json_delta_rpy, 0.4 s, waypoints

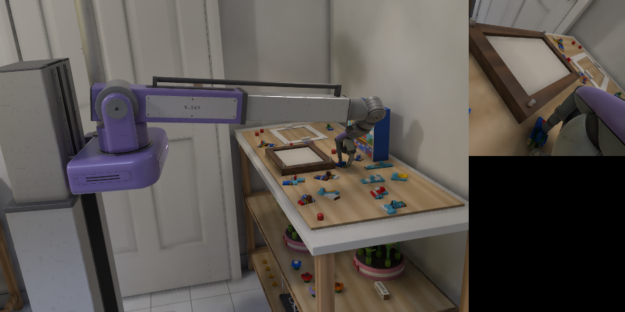R 751 231 34, 0 0 -100, -46 89 0, 11, tips 15 26 122, 16 68 123, 7 36 87, -9 31 78, -19 33 70. Base. Camera 355 -1212 582, 1 95 -33, 100 -3 -8

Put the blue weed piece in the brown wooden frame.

{"arm": {"position": {"x": -0.1, "y": -0.1, "z": -0.8}, "rotation": {"roll": 0.0, "pitch": -0.1, "yaw": 0.0}, "grip": 0.05, "thumb": {"thumb_x": 0.0, "thumb_y": 5.0, "thumb_z": 0.0}, "index": {"index_x": 0.0, "index_y": -6.0, "index_z": -1.0}, "middle": {"middle_x": -0.3, "middle_y": 0.3, "middle_z": 0.7}, "ring": {"ring_x": -0.4, "ring_y": -0.2, "ring_z": 0.1}, "little": {"little_x": 0.8, "little_y": 0.0, "little_z": 0.6}}, "base": {"forward": 0.2, "left": -0.8, "turn_left": 0.0}}
